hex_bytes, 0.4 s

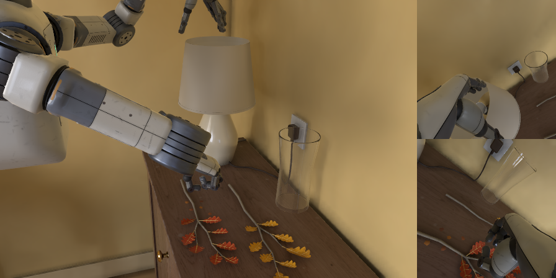R -14 508 799, -1 100 -2, 98 2 22, 1, tips 18 34 104, 19 57 105, 6 43 72, -10 40 64, -21 39 58. L -17 127 1042, 0 100 0, -96 0 -29, 96, tips 15 12 123, 21 -106 124, 4 -106 125, -13 -107 122, -28 -104 102. Camera 599, 0 41 91, 100 0 0

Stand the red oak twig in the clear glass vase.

8387B197B7D881B81FE6C8007FC80D7FD82481180180080C80D80080580C800808800800800800800800000800800800800800800800800800800800800800800800
